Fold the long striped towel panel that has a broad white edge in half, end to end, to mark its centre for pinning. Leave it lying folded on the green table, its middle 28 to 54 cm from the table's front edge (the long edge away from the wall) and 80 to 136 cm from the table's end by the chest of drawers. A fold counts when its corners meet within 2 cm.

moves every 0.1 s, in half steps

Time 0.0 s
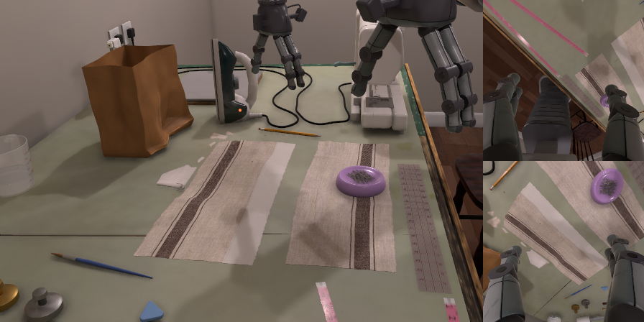C526 R514578513500600500554500416126t500425646i512574647m488574647e586542569 L545552389500600500446500584126t500575645i512426647m488426647e637479364

R504496500 L504498500
R496496510t500506500i500494500m500494500 L504492500
R484496528t500512500i500489500m500489500 L504484500
R477498540i500489500m500489500 L502478498
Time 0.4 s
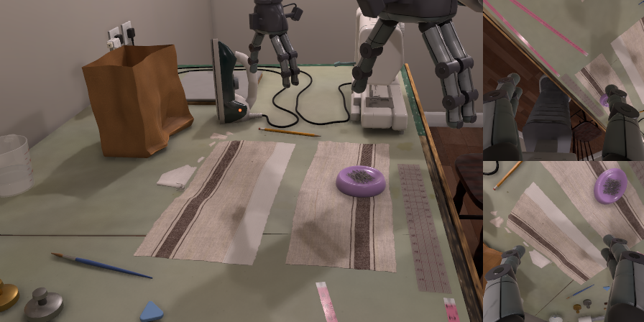C526 R511578516500600500554500416115t500433646i512566647m488566647e586542569 L545550389500600500446500584126t500575645i512426647m488426647e637479364

R475498542t500510499i500489499m500489499 L504478500
R482496532t500507500i500489500m500489500 L504484500
R494496514t500506500i500489500m500489500
Rt500505500i500488500m500488500
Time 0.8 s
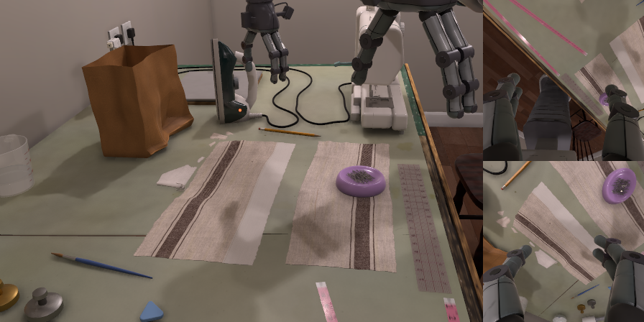C526 R508579522500600500554500416093t500442646i512553647m488553647e586542569 L545548389500600500446500584126t500575645i512426647m488426647e638478364

Rt500506500i500489500m500489500
Rt500507500i500489500m500489500 L504496498
Rt500508500i500488500m500488500
Rt500509500i500488500m500488500
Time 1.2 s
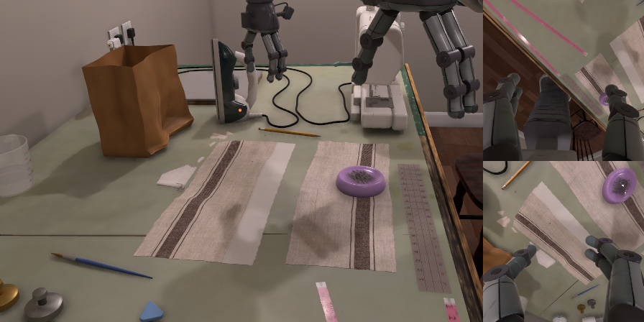C526 R508579522500600500554500416072t500450646i512540647m488540647e586542569 L545548389500600500446500584126t500575645i512426647m488426647e638478364

R504492500t500509500i500488500m500488500 L506494500
R506492500t500509500i500488500m500488500 L508494498
Rt500509500i500495500m500495500
R504496498t500511500i500494500m500494500
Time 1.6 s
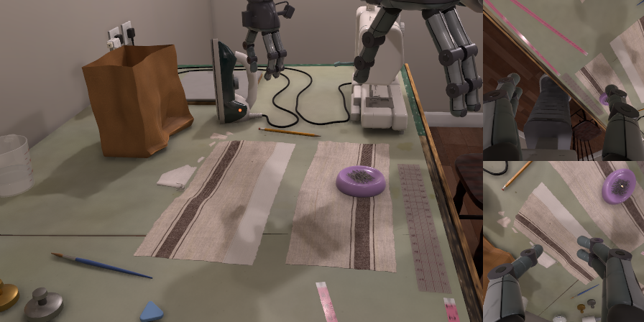C526 R508578522500600500554500416051t500461646i512529647m488529647e586542569 L545547389500600500446500584126t500575645i512426647m488426647e638478363

Rt500512500
Rt500508500i500499500m500499500
Rt500506498i500493498m500493498
Rt500503500i500499500m500499500
R504498498t500506499i500496499m500496499
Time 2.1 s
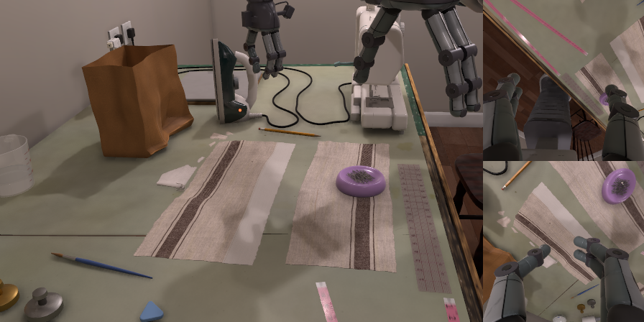C526 R508578522500600500554500416035t500472645i512524646m488524646e586542569 L545547389500600500446500584126t500575645i512426647m488426647e638478363

R508502494498500496500t500514497i500491498m500491498
R512508490496502490500t500501500i500501500m500501500e492504494
R516514484494502486500
R520520478494502482500
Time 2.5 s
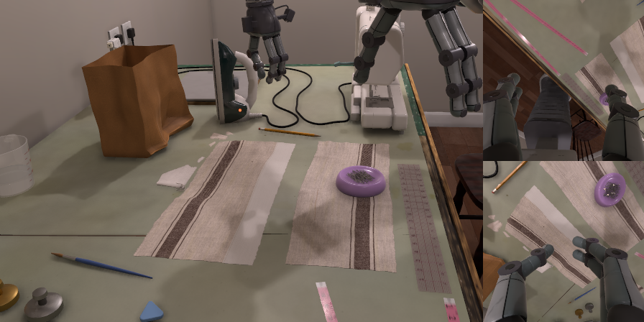C526 R510581519508600496553493416030t500475645i512523646m488523646e585543568 L545547389500600500446500584126t500575645i512426647m488426647e638478363

R524524476492504478500t500497501
R530528474490506472500
R534528474490508468500
R536528471489510464500
